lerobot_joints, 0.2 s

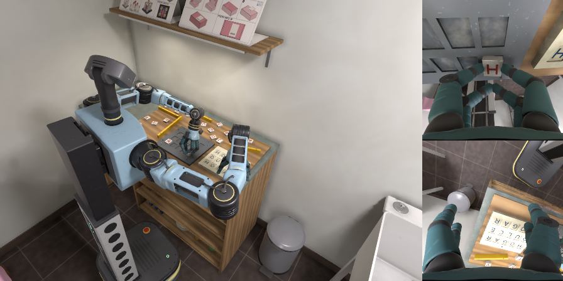R joints 103 82 -95 120 -85 96 97, 392 -344 163, 0 0 -100, -50 86 0, 112, tips 19 -66 131, 19 66 131, -19 66 131, -19 -66 131. L joints 84 15 -98 80 -68 83 -21, 399 -12 51, -42 -13 -90, 14 -99 8, 23, tips 18 19 130, 19 -20 131, -19 -5 126, -19 5 126. Torso joints 711. Base. Camera -237 -790 967, 56 53 -64, 72 -69 5
{"right_j1.pos": 102.9, "right_j2.pos": 82.5, "right_j3.pos": -95.0, "right_j4.pos": 119.8, "right_j5.pos": -84.6, "right_j6.pos": 95.9, "right_j7.pos": 97.3, "right_grip.pos": 100, "right_thumb_x.pos": 18.6, "right_thumb_y.pos": -66.0, "right_thumb_z.pos": 131.1, "right_index_x.pos": 18.6, "right_index_y.pos": 65.9, "right_index_z.pos": 131.1, "right_middle_x.pos": -18.6, "right_middle_y.pos": 66.0, "right_middle_z.pos": 131.1, "right_ring_x.pos": -18.6, "right_ring_y.pos": -65.9, "right_ring_z.pos": 131.1, "left_j1.pos": 84.4, "left_j2.pos": 14.7, "left_j3.pos": -98.4, "left_j4.pos": 79.7, "left_j5.pos": -67.9, "left_j6.pos": 83.3, "left_j7.pos": -20.8, "left_grip.pos": 21, "left_thumb_x.pos": 18.4, "left_thumb_y.pos": 19.2, "left_thumb_z.pos": 130.0, "left_index_x.pos": 18.6, "left_index_y.pos": -20.1, "left_index_z.pos": 131.0, "left_middle_x.pos": -18.6, "left_middle_y.pos": -5.0, "left_middle_z.pos": 126.2, "left_ring_x.pos": -18.6, "left_ring_y.pos": 4.9, "left_ring_z.pos": 126.2, "t1.pos": 711.0, "forward.pos": 0.0, "left.pos": 0.0, "turn_left.pos": 0.0}

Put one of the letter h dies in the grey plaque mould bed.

{"right_j1.pos": 102.9, "right_j2.pos": 82.5, "right_j3.pos": -95.0, "right_j4.pos": 119.8, "right_j5.pos": -84.6, "right_j6.pos": 95.9, "right_j7.pos": 97.3, "right_grip.pos": 100, "right_thumb_x.pos": 18.6, "right_thumb_y.pos": -65.8, "right_thumb_z.pos": 131.2, "right_index_x.pos": 18.6, "right_index_y.pos": 65.7, "right_index_z.pos": 131.2, "right_middle_x.pos": -18.6, "right_middle_y.pos": 65.7, "right_middle_z.pos": 131.2, "right_ring_x.pos": -18.6, "right_ring_y.pos": -65.7, "right_ring_z.pos": 131.2, "left_j1.pos": 85.7, "left_j2.pos": 13.6, "left_j3.pos": -99.7, "left_j4.pos": 80.8, "left_j5.pos": -69.8, "left_j6.pos": 83.2, "left_j7.pos": -17.9, "left_grip.pos": 9, "left_thumb_x.pos": 18.4, "left_thumb_y.pos": 20.2, "left_thumb_z.pos": 130.0, "left_index_x.pos": 18.6, "left_index_y.pos": -21.1, "left_index_z.pos": 131.0, "left_middle_x.pos": -18.6, "left_middle_y.pos": -6.0, "left_middle_z.pos": 126.2, "left_ring_x.pos": -18.6, "left_ring_y.pos": 5.9, "left_ring_z.pos": 126.2, "t1.pos": 711.0, "forward.pos": 0.0, "left.pos": 0.0, "turn_left.pos": 0.0}
